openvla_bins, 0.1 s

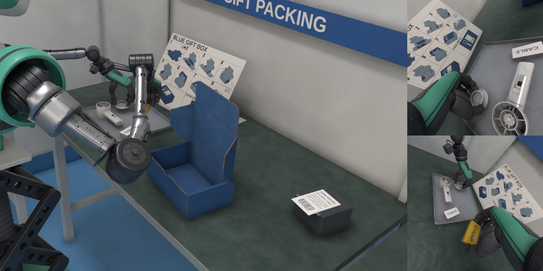R -200 -96 1454, -6 87 49, 6 -49 87, 54, tips 15 12 124, 21 81 125, 4 82 126, -12 76 122, -28 77 109. L -326 -135 1758, -6 86 50, -100 -3 -6, 35, tips 16 -21 124, 21 -71 125, 4 -71 125, -12 -64 122, -28 -67 109. Base. Camera 817, 6 -87 -49

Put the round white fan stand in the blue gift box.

128 128 128 128 128 128 105 128 128 128 128 128 128 128 128 128 128 128 128 128 128 128 128 114 119 127 127 128 54 128 128 128 128 128 128 128 128 128 128 128 128 128 128 128 128 128 128
